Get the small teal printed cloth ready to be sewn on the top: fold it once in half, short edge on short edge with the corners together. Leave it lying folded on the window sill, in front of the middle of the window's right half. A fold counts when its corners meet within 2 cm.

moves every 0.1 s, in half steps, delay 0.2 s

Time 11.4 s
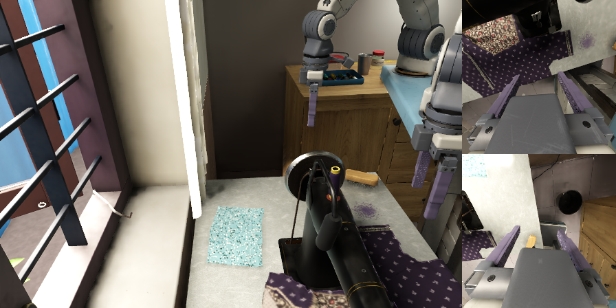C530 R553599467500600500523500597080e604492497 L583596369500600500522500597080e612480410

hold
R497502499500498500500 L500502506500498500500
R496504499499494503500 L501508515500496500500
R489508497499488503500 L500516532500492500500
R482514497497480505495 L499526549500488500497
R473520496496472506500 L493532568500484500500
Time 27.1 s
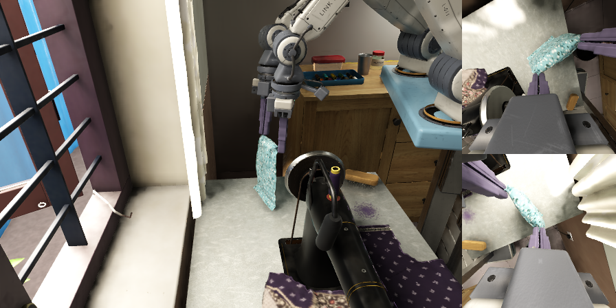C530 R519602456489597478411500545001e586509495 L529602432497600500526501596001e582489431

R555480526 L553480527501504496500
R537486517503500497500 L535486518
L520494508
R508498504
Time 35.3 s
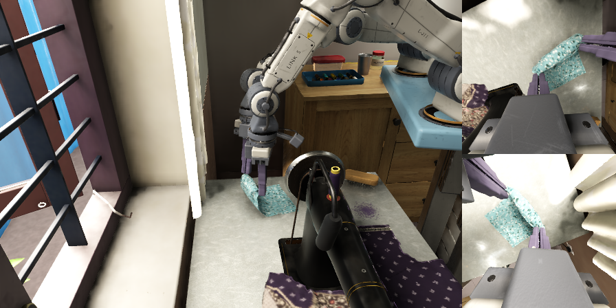C530 R505628445488596475410500544001e574539488 L515628420500600498521502598001e561508425

R566530516 L564530515493494498500
R564534515 L562532515491494499500
R559534514 L557534515493496498500
R555534514502498499500 L555534514493496498500
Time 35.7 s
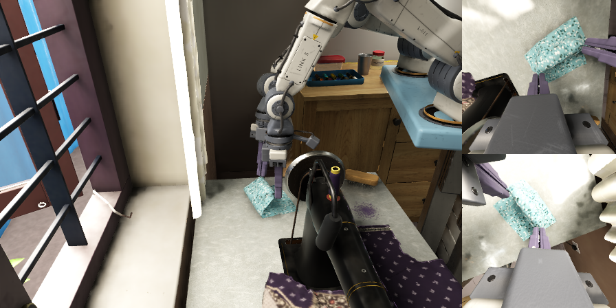C530 R517633448488596475410500543001e577529488 L526633423501600494518506598001e562506428

R548532512 L545532510495496497500
R541532510 L539530508495496497500
R530526507 L530526507
R523520505 L523522505497498499500
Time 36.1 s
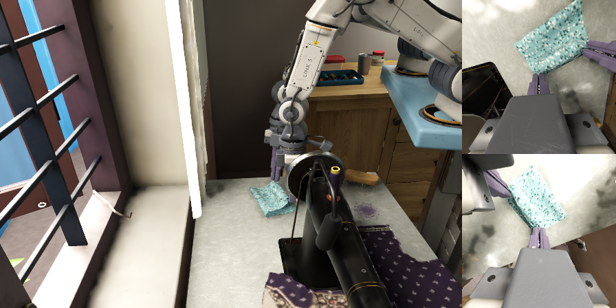C530 R526639450488596475409500542001e579525488 L535639425503599490515510598001e561508431

R516514503 L514516504
R511510503 L509510501497500499500
R504506501
hold
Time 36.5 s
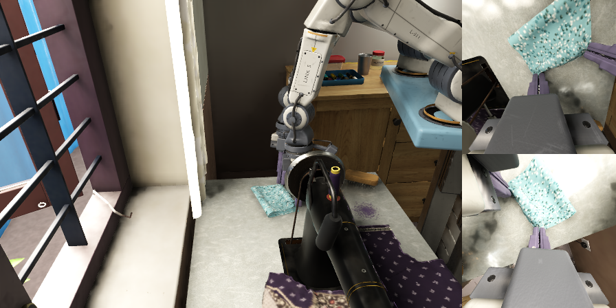C530 R530643451488596475409500542001e579525487 L539643426504599488514511598001e559510433

L500500500
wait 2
R496502499 L498502494
R494504500500500500517 L497504490501500502517
hold
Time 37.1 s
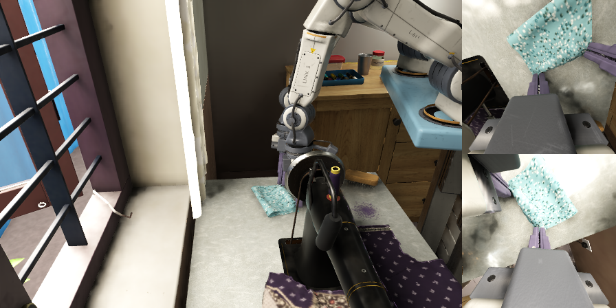C530 R531644451489596475409500542001e579525487 L539644426504599487514512598001e559510433

hold
hold
R499498498 L500498500
R500492500 L500494500
R501484502 L500488500
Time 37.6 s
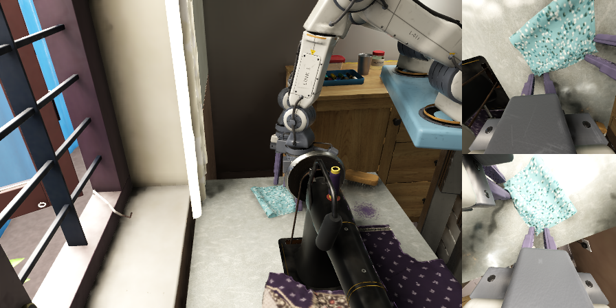C530 R530644451489596475409500542018e579526487 L539644425503599488514512598018e559511432

R506474513500502500500 L498478501498496501500
R511466526500504500500 L498470501498492501500
R518460549502510499500 L495470504496484501500
R528460573503514497504 L492476507494474502503
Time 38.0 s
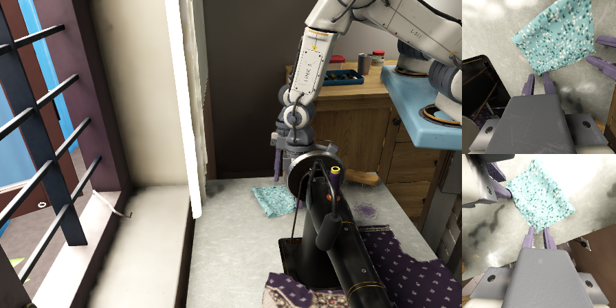C530 R530641452488596475410500543018e580524488 L539641425503599487513512598018e560509432

R537462595503518497500 L489486510492466502500
R543462606503520497504 L487492511491460505500
R546464615505520496500 L485498511491458505500
R547464619505522496500 L485498513491458505500
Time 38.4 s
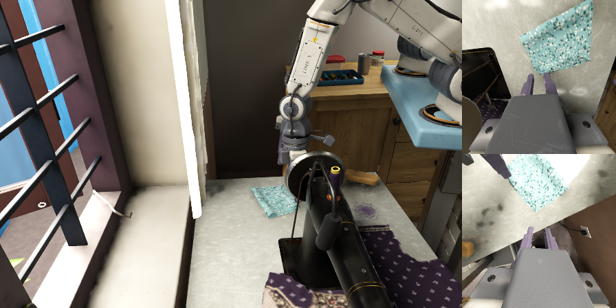C530 R536634466487597478414500551024e583514494 L537638426504599484496516599021e562507434

R547466619505522496500 L487500513489456506500
R547466617505522496504 L487498513489456506503
R546468615505522496500 L487500511487458506500
R546468613505520496500 L485498511485458507503
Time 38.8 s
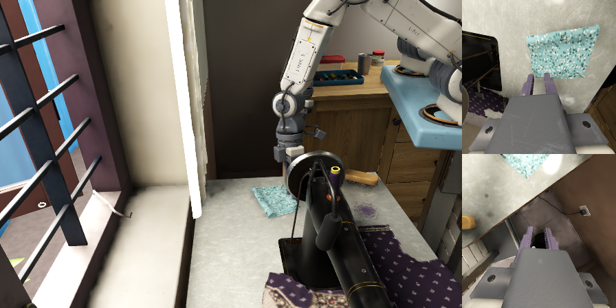C530 R544627487486597482422500562028e588503506 L535637428506598479469521593021e561508438

R541470606505518496500 L485498511484458509500
R537472595505518496500 L485500511484458509500
R530480572505514496500 L485500511484460509500
R521486550503510497503 L485500513484460509503
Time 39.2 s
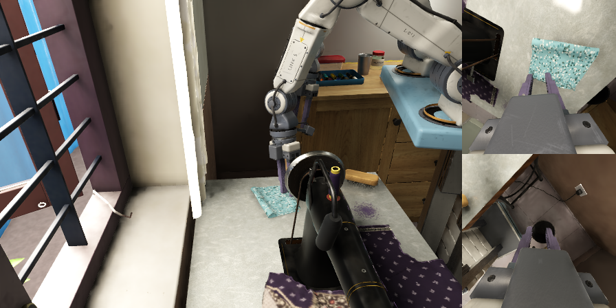C530 R552621507486598486430500572028e594495517 L532637430508596473445527579026e560510442

R511494526 L487498513484460509500
L487498511482460510500
L485498511480460511500
L487500511479462513503
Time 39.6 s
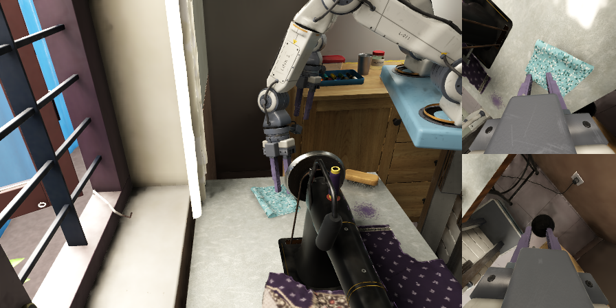C530 R555619515487598488435500576031e598492522 L530637433510593465425530559029e558514446

R500500500 L487500511479462513500
L487500511479464513500
L485498513479464513500
L487498513478464516500
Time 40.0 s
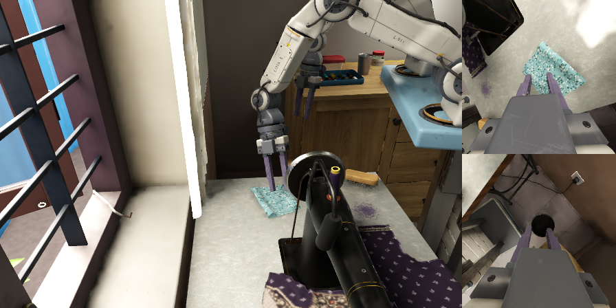C530 R555619516487598489435500576031e598491522 L527637434513589456411530535032e557518451

L487498511478464516500
L487500511476466516504
L487500511477466518500
L487500511475468519500
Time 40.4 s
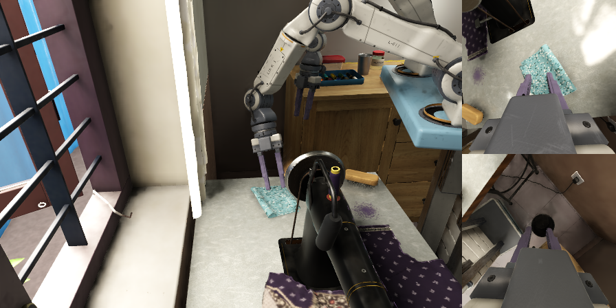C530 R555619516487598489435500576031e598491522 L525636437516584447404525510032e555523455

L485498511475468519500
L487498511475470519500
L487498511477472518500
L490500509478474516503
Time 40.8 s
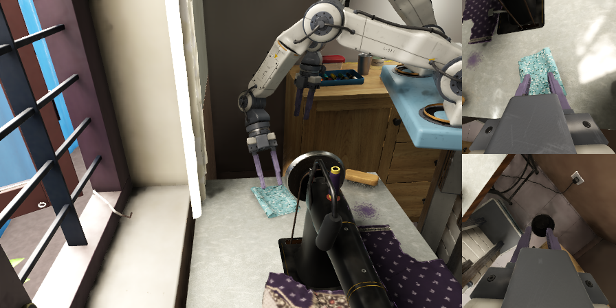C530 R555619516487598489435500576031e598491522 L522636439519576438402513486036e554531460

L492500507485480511500
L496500506490488508500
L496500501495494504500
L498500501
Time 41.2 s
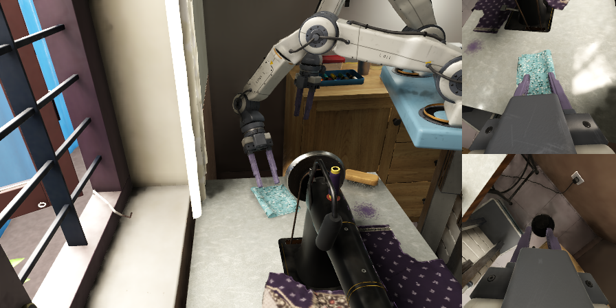C530 R555619516487598489435500576031e598491522 L520636440522570432404502471039e553538463

hold
hold
L503504497
L504508494
L508514491
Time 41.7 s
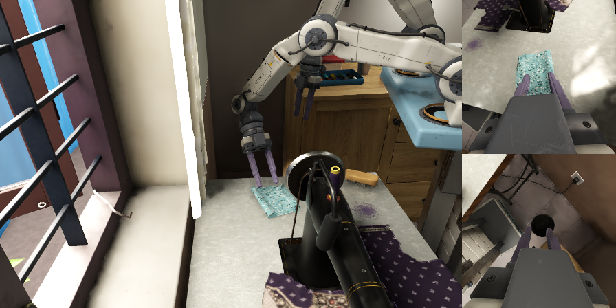C530 R555619516487598489435500576031e598491522 L520636440522569432405500469039e552540463

L511520488
L512526486
L510528486
L507526489
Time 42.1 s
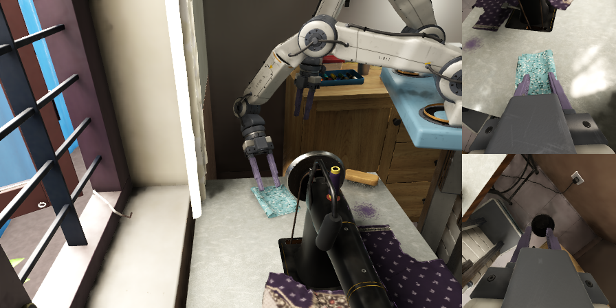C530 R555619516487598489435500576031e598492522 L521639439523569432405500469039e552540463

L504522494
L503516497
L501512497
L500506500501500502497
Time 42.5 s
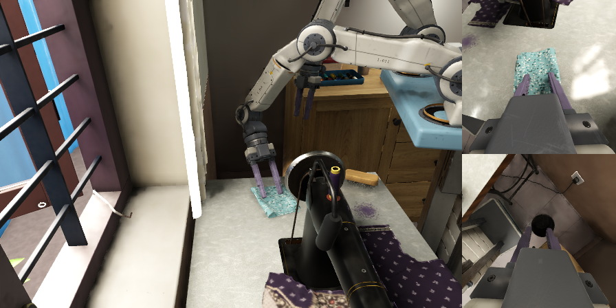C530 R555619516487598489435500576031e598491522 L523644437523569432405500469039e551543462

L500506500500500500496
L500506500500500500495
hold
L502506499502500499495
